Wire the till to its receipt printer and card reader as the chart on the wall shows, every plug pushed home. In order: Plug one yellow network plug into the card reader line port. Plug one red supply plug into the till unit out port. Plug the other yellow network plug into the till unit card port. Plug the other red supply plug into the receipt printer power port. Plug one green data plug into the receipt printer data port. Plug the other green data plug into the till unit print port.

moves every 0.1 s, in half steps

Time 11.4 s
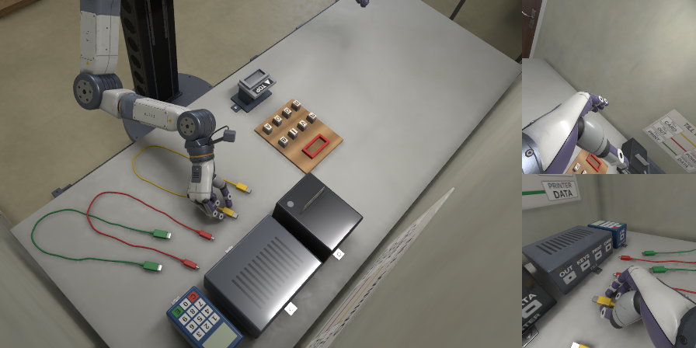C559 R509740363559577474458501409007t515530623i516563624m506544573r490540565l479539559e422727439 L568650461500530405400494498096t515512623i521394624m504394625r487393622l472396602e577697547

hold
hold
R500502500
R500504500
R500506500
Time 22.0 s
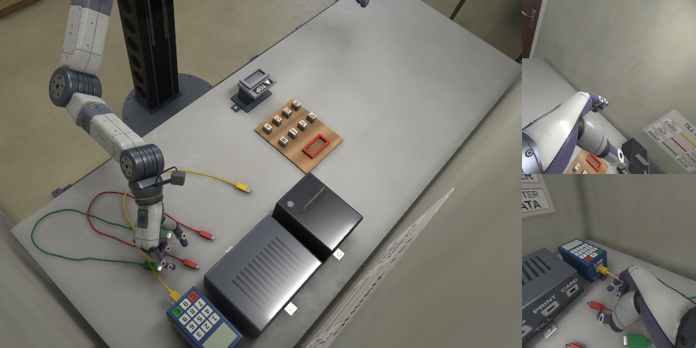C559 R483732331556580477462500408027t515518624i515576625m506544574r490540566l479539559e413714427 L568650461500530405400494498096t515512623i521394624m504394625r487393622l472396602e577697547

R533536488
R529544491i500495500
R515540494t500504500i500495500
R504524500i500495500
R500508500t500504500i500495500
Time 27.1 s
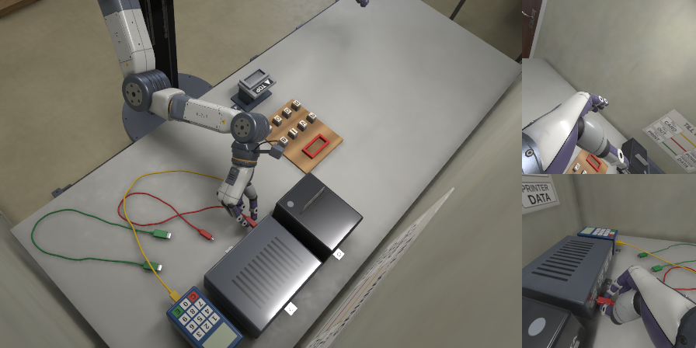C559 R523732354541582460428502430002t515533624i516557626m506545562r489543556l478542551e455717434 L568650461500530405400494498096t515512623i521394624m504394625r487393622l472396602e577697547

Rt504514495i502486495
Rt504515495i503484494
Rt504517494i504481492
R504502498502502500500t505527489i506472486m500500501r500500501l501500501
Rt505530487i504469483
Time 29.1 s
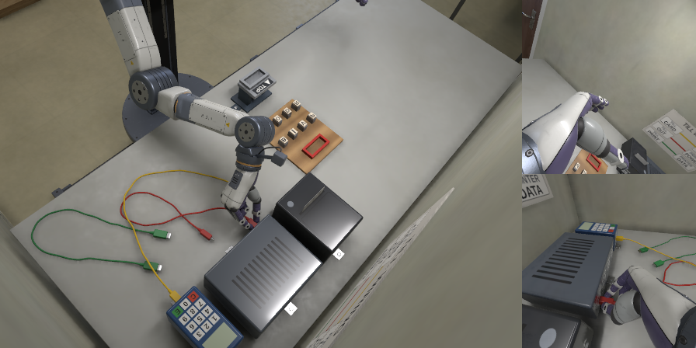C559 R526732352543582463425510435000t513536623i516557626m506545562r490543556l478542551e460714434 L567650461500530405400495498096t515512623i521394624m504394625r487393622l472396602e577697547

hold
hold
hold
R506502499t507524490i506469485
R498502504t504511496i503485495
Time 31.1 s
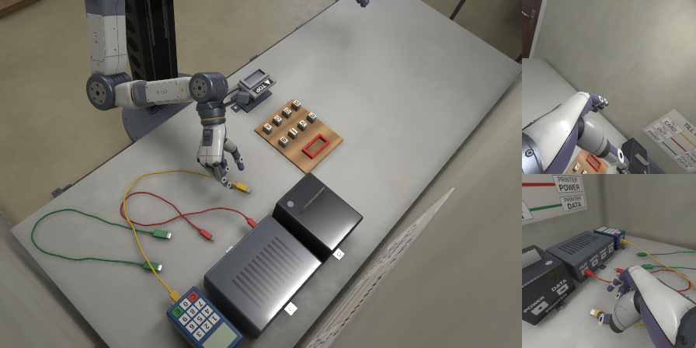C559 R514726380556578474457500410027t515518624i515576626m506543574r490540566l478539559e429729442 L568650461500530405400494498096t515512623i521394624m504394625r487393622l472396602e577697547

R491540527
R495522513
hold
R500502500
hold
R502504498t500504501i500494500
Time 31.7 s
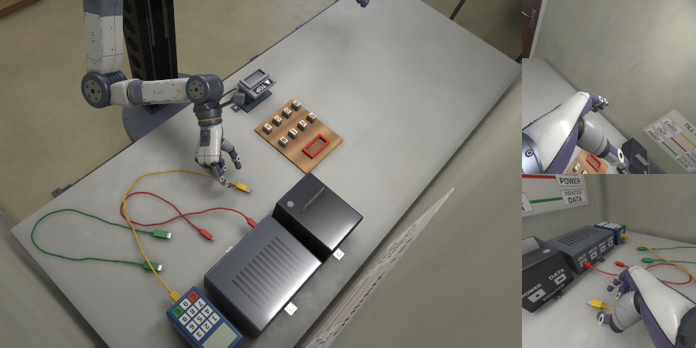C559 R512732384557578475460500408027t515518624i515576626m506543574r490540566l478539559e424731445 L568650461500530405400494498096t515512623i521394624m504394625r487393622l472396602e577697547

R515518490
R528534483t500504501i500494500
R524542485t500505500i500494500
R513540492t500506500i500494500
R504524498t500506500i500494500
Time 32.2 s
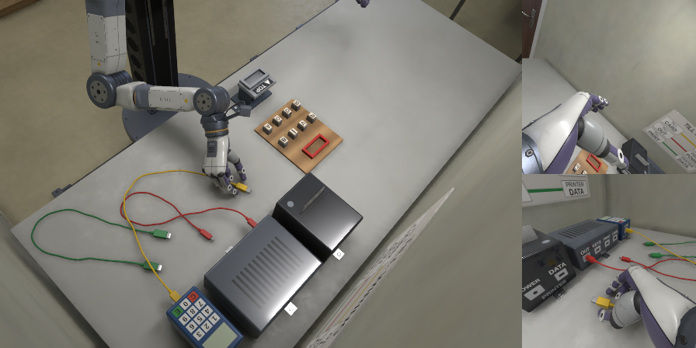C559 R517740381557578475460500408016t515524625i515567626m506543574r490540566l478539559e427732446 L568650461500530405400494498096t515512623i521394624m504394625r487393622l472396602e577697547

Rt500506500i500494500
R500502500t499506500i500494500
Rt499506500i500493500
R500502500t499506500i501493500
Rt499505499i500496499
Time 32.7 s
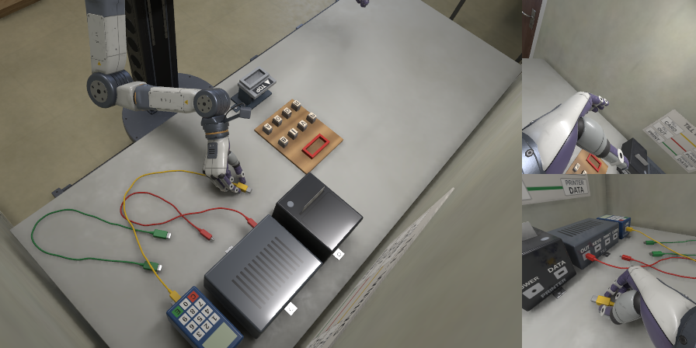C559 R517741381557578475460500408005t516531625i516559626m506543574r490540566l478539559e427733447 L568650461500530405400494498096t515512623i521394624m504394625r487393622l472396602e577697547

Rt500509497i502492497m500500499r500500499
R500502500500500502500t501516494i503485494m500500497r500500497l501500497
R500502500t501521492i504481492
Rt500514495i502486495m500500497r500500497
Rt499509498i500491497m500500497r500500497l501501497
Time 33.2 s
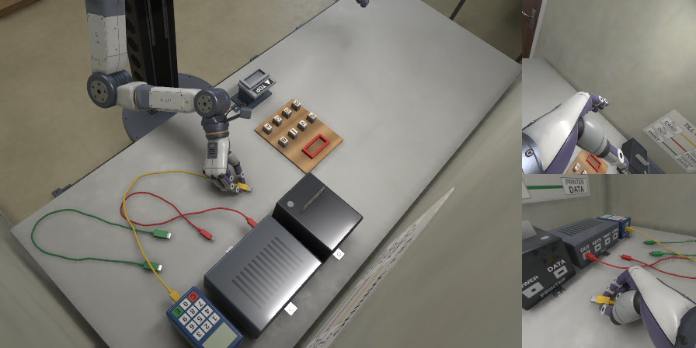C559 R517741381557579475460500408003t516533624i518558626m506543571r490540563l479539557e428733447 L568650461500530405400494498096t515512623i521394624m504394625r487393622l472396602e577697547

Rm500500497
Rt500509498m500500497r500500497
R500496498t500511497i501489496m500500497r500501497l500500498
R495476494t500509497i501490497m500500497l500500498e498490486
R490450487500502500500m500500497r500501497l500500498e502484478
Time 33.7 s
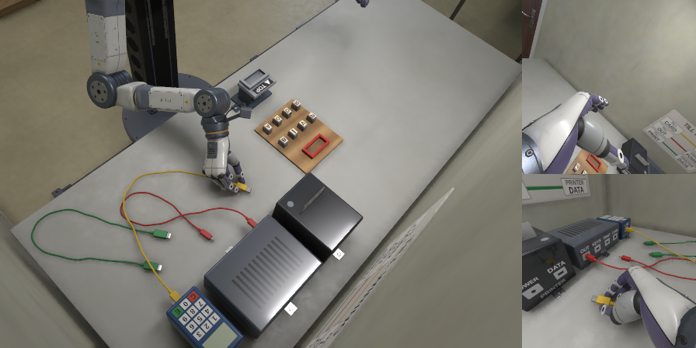C559 R517739381557579475460500408004t516532625i516558626m506544567r490541559l479540553e427732446 L568650461500530405400494498096t515512623i521394624m504394625r487393622l472396602e577697547

R483430476500504500500m500500497l500501498e507480469
R476428462500506500500m500501498r500501498e508478467
R465448442500514500500e505476469
R457472422500520500500e503478472
R454490415500524500500e503482475
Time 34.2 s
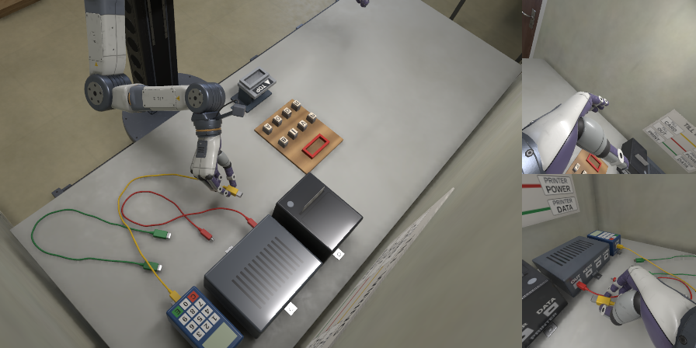C559 R509725368554579470451500413004t516532624i516558626m506545564r490542556l479541551e429726438 L568650461500530405400494498096t515512623i521394624m504394625r487393622l472396602e577697547

R454496415500526500500e507482477
R454498413498526500500m500500499r499501500l500501500e509478477
R454498413498526500500t501510497e511476477
R456500414500524500500t501512497i502488496e515476474
R460506416500522500500t501514496i502486495e519474474
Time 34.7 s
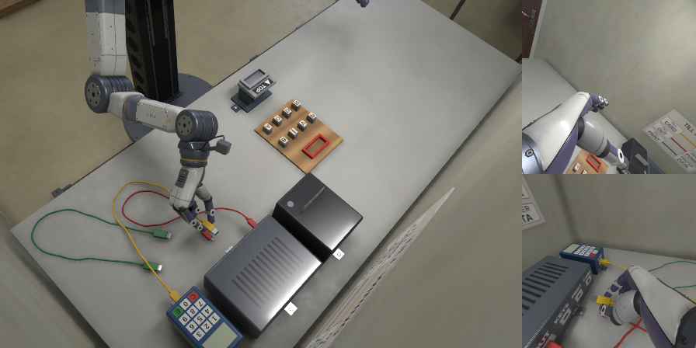C559 R496724344546578458432500426004t516532624i516558626m507545563r490543556l478542551e432720431 L568650461500530405400494498096t515512623i521394624m504394625r487393622l472396602e577697547

R477524422498518500500t502516495i503484494r500501499
R497540434498512500500t502518494i503483493
R509540459t502519494i503481492
R511530475i503481492
hold
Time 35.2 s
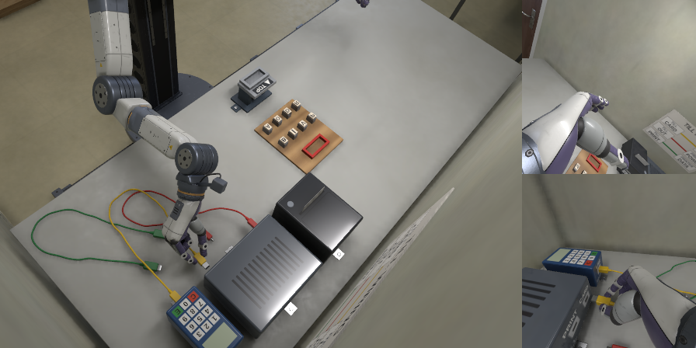C559 R494731330542578454426500433004t516532624i516557626m507545563r490543556l478542551e438716428 L568650461500530405400494498096t515512623i521394624m504394625r487393622l472396602e577697547

R504506498t501514496i502487495
Rt501509497i501492497
hold
Rt501509498
hold
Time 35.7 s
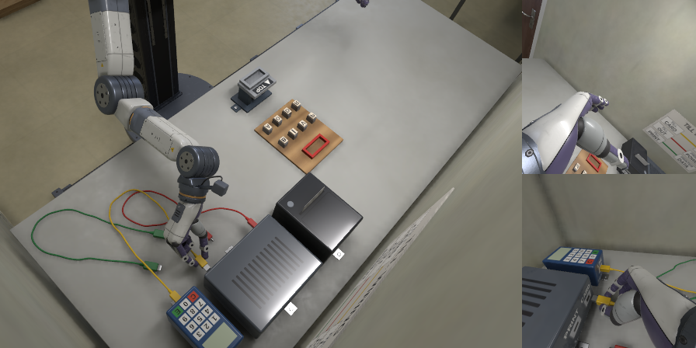C559 R495733329542578454426500433004t516532624i516558626m507545563r490543556l478542551e439716428 L568650461500530405400494498096t515512623i521394624m504394625r487393622l472396602e577697547

R502498500500498502500
R506496497499494506500
R507496493499492506500
R507498493
R506500495
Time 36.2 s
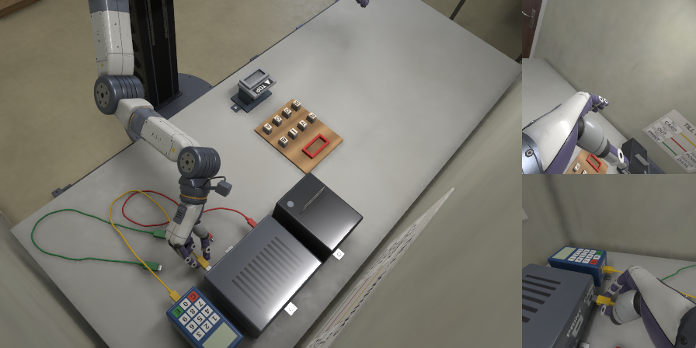C559 R496732328541579455429497430004t516532625i516558626m507545563r490543556l478542551e439715427 L568650461500530405400494498096t515512623i521394624m504394625r487393622l472396602e577697547

R506500497
R504500496
R504500496
R504500496
hold
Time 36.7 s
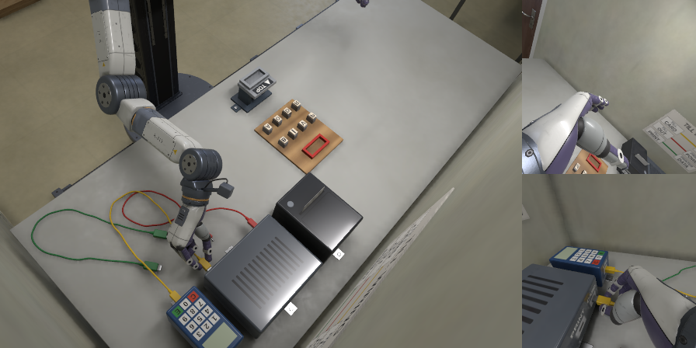C559 R497732327541579455429497430004t515532625i516558626m507545563r490543556l478542551e440714426 L568650461500530405400494498096t515512623i521394624m504394625r487393622l472396602e577697547

R504500498t502510497i502490497
R504500498t502512496i502488496
Rt502514495i502486495
Rt503515495i503484494
Rt503518494i503482493
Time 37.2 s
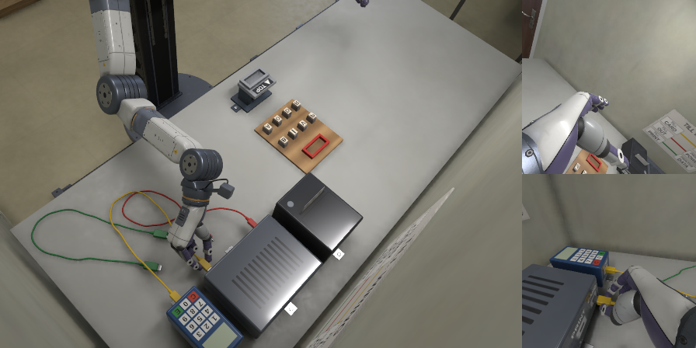C559 R497732327541579455429497430004t515533624i516558626m507545563r490543556l478542551e441714426 L568650461500530405400494498096t515512623i521394624m504394625r487393622l472396602e577697547

R504500498t504527489i505473487
R506500497t505531487i506469484
R508500497502502498500
R509500495i506469484
R511500495502502498500t505531486
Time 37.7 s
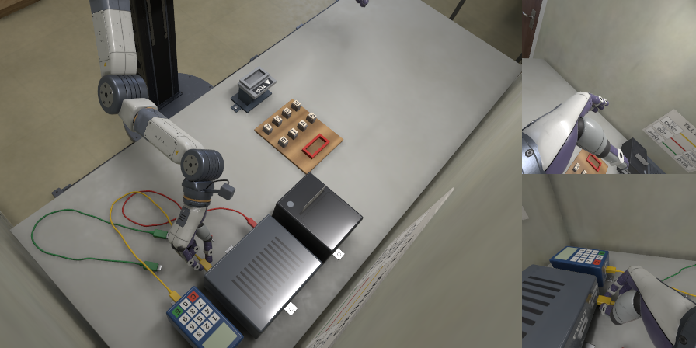C559 R498732326541579455428498431003t516533624i516558625m507545563r490543556l478542551e442713426 L568650461500530405400494498096t515512623i521394624m504394625r487393622l472396602e577697547

R511502495504502496500
R512502497504502496500
R513502494504502496500
R515502494504502496500
R519502494504500496500
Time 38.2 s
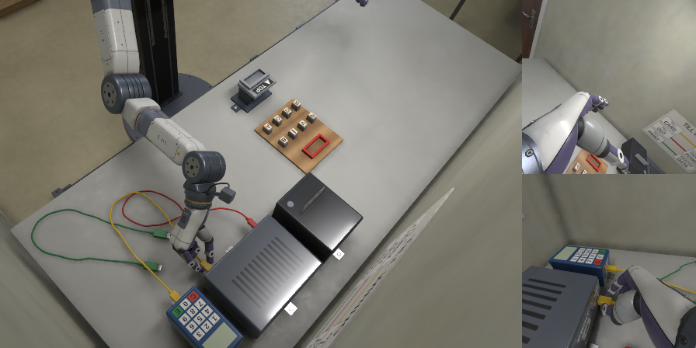C559 R499732326542580457426503433002t514534624i516558626m507545563r490543556l478542551e444712425 L568650461500530405400494498096t515512623i521394624m504394625r487393622l472396602e577697547

R519502492
R521502490502500498500t508529487
R523502489
R523502489
Rt506530486
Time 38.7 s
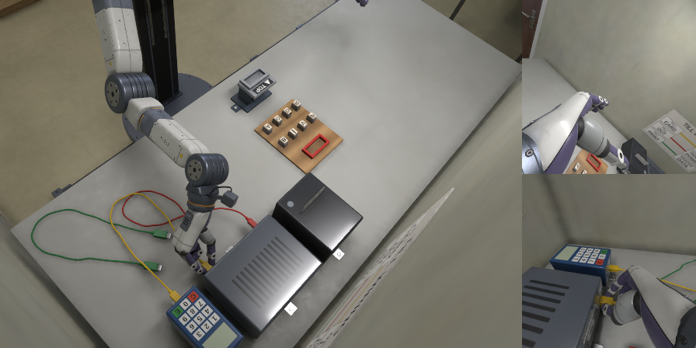C559 R500732325542580458425504434002t512535623i516559626m507545563r490543556l478542551e447710425 L568650461500530405400494498096t515512623i521394624m504394625r487393622l472396602e577697547

R519502494
hold
hold
Rt508527488i506468484
R506502499t504513496i503484494
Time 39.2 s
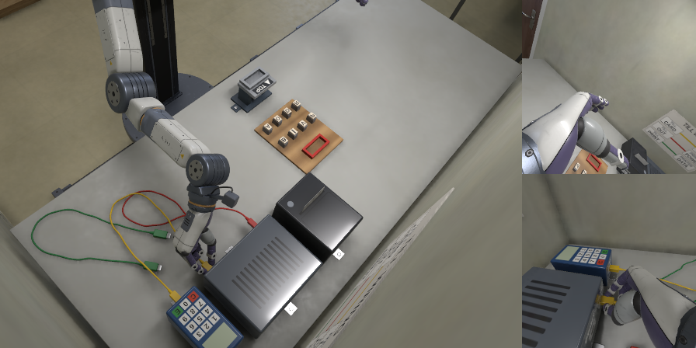C559 R501732324542580458425504434001t510536623i516560626m507545563r490543556l478542551e447710425 L568650461500530405400494498096t515512623i521394624m504394625r487393622l472396602e577697547

R498500502t500499500i500501500
R496500502t499498500i499502500
Rt499496500i499504500
Rt501488500i499510499m500499503r500498502l500499502
R498496502t504483501i500517499m500500504r500499504
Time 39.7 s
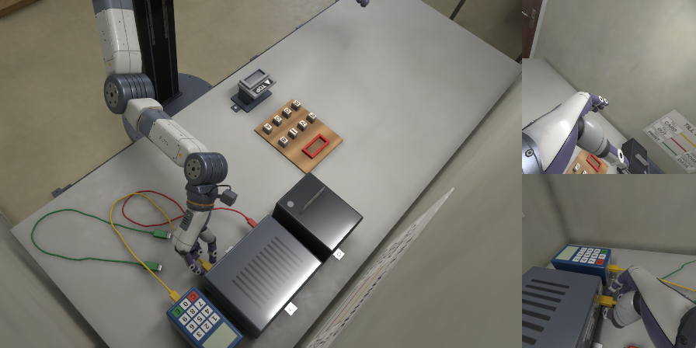C559 R500732325543580458426505433013t510527623i515568626m507544564r490542557l478541552e446711425 L568650461500530405400494498096t515512623i521394624m504394625r487393622l472396602e577697547

R489480511t504487501i500512499m500497506r500498507l501498506
R479466527t503494501i500505500m500499507l500499503
R474476553498494500500t502499500i500499500m500500506r500500504e447530514
R477496579498490502500m500501505r500500502l501499503e435544527
R480514589498488504500t501500500r500500502e436548537
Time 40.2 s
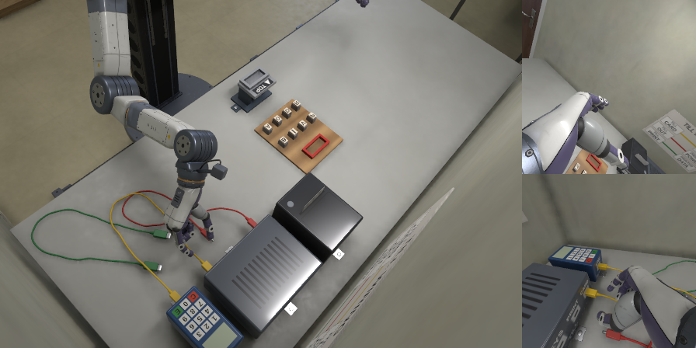C559 R495728338544580459429503430026t515518624i515576625m507543573r490541564l479539557e436717428 L568650461500530405400494498096t515512623i521394624m504394625r487393622l472396602e577697547

R486522586499488506500l501499503e444542539
R490522570499490506500r500500501
R493516549r500499501l500500501
R497510527500496502500
hold
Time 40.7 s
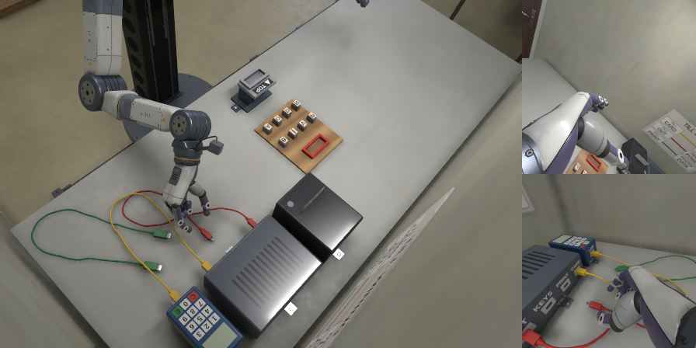C559 R493732352544581460434500425026t515518624i515576625m507543574r490540566l479539559e426725436 L568650461500530405400494498096t515512623i521394624m504394625r487393622l472396602e577697547

hold
hold
R513520488500500498500t500505500i500495500
R526538479
R524544481i500495500
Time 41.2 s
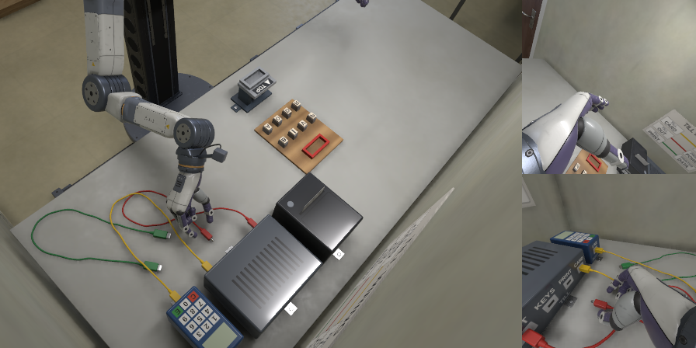C559 R495736350545580461434500425021t515521624i515572625m507543574r490540566l479539560e428725436 L568650461500530405400494498096t515512623i521394624m504394625r487393622l472396602e577697547

R513538490t500504500i500495500
R504522498t500504500i500495500
R500508500i500495500
Rt500504500i500495500
Rt500504500i500495500
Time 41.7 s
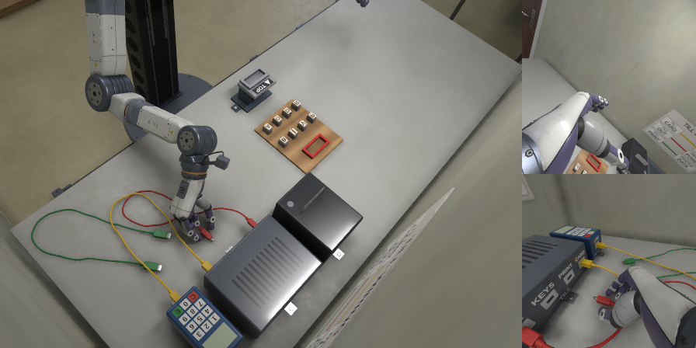C559 R497741348545580461434500425012t515526624i515565626m507543574r490540566l479539560e430725437 L568650461500530405400494498096t515512623i521394624m504394625r487393622l472396602e577697547

Rt500504500i501495500
Rt500505500i501495500
Ri500495500
Rt499505500i500495500
Rt499505500i500495500
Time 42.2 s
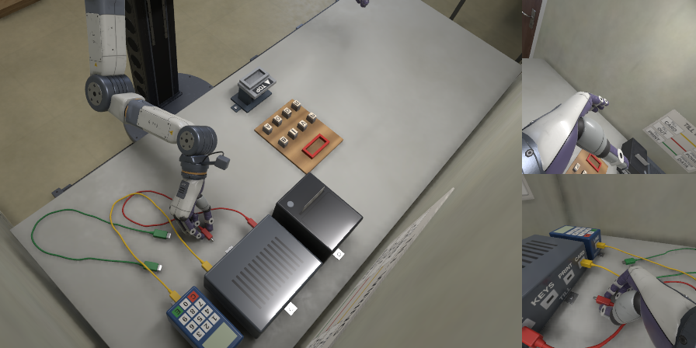C559 R497741348545580461434500425004t516532625i516558626m507543574r490540566l479539560e430725437 L568650461500530405400494498096t515512623i521394624m504394625r487393622l472396602e577697547

Rt499505500i501494500
Rt499505498i501495498
Rt500511496i502488495m500500497r500501498l500501498
Rt501517494i503484493r500500497l501500497
Rt500511497i501490497m500500497r500500497l501500497
